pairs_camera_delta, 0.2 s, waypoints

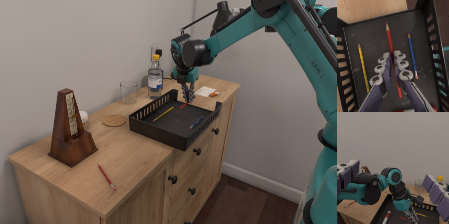R 201 -312 875, -99 -5 12, 13 -17 98, 116. L 85 -58 1109, 14 67 73, 86 28 -43, 6. Camera 562, 6 -88 -46

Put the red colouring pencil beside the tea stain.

R: position x=+0 y=+0 z=+0 rotation rx=+0.1 ry=+0.0 rz=+0.0 | L: position x=+1 y=-5 z=-2 rotation rx=+0.2 ry=+0.0 rz=+0.0 grip=-6
